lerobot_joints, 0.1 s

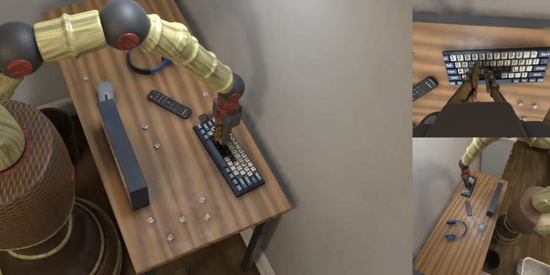R joints -9 43 31 69 0 36 -13, 687 103 57, 0 0 -100, 37 -93 0, 15. Torso joints 283. Base. Camera 456 -691 1401, 11 51 -85, 99 -13 5
{"j1.pos": -8.9, "j2.pos": 43.1, "j3.pos": 31.3, "j4.pos": 69.3, "j5.pos": 0.0, "j6.pos": 35.7, "j7.pos": -13.1, "grip.pos": 11, "t1.pos": 283.3, "forward.pos": 0.0, "left.pos": 0.0, "turn_left.pos": 0.0}

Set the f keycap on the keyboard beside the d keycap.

{"j1.pos": -8.9, "j2.pos": 43.5, "j3.pos": 31.4, "j4.pos": 69.1, "j5.pos": 0.0, "j6.pos": 35.4, "j7.pos": -13.0, "grip.pos": 11, "t1.pos": 283.4, "forward.pos": 0.1, "left.pos": 0.1, "turn_left.pos": 0.0}
